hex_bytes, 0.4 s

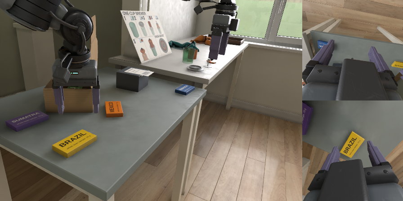R -168 257 523, -2 99 14, 98 0 19, 76. L 237 136 763, 0 100 0, -50 0 -87, 94. Base. Camera 357, 3 39 92, 100 -8 0

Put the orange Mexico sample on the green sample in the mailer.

A6BBAE8D580B8A57C2322800800800800800800000800800800
